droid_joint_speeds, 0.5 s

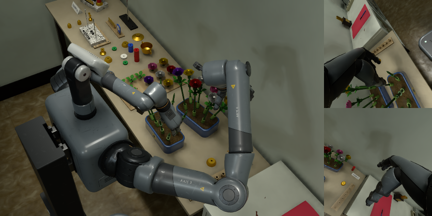R joints 68 74 -24 110 -103 100 -135, 500 -175 1366, 0 0 -100, 100 0 0, 96, tips 17 -13 122, 29 106 124, 6 107 125, -18 107 121. L joints 32 50 -58 134 38 -78 -6, 423 60 1020, 23 33 -92, -20 94 29, 37, tips 16 -14 126, 27 -84 128, 6 -50 110, -13 -41 67. Torso joints 803. Base. Camera -193 -765 2333, 37 54 -76, 83 -56 1

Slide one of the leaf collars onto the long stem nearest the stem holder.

[0.00, 0.00, 0.00, 0.00, 0.00, 0.00, 0.00, 0.00, 0.000, 0.000, 0.000, 0.000, 0.000, 0.000, 0.000, 0.000, 0.000, 0.000, 0.000, 0.000, 0.00, 0.00, 0.00, 0.00, 0.00, 0.00, 0.00, 0.26, 0.002, 0.023, -0.006, 0.003, -0.020, -0.005, 0.000, 0.000, -0.034, 0.000, 0.000, 0.000, 0.000, 0.000, 0.000, 0.000]
